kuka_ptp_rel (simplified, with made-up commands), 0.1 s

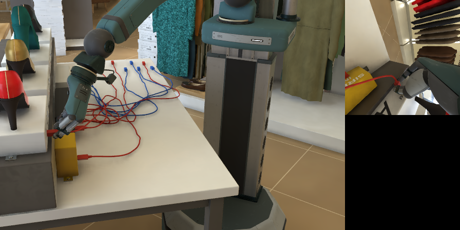R joints 16 72 47 22 -69, 816 -242 161, 18 -63 -75, 79 55 -28, 7, tips 16 31 124, 16 62 125, 7 44 63. Torso joints 699. Base. Camera 1583 371 628, -85 -34 -41, -38 93 2

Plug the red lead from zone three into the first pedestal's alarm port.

PTP_REL {A1 -0.26, A2 -2.85, A3 4.19, A4 -1.45, A5 0.21}
GRIP(11.4)
SET_middle({middle_x 0.0, middle_y 0.2, middle_z 1.4})
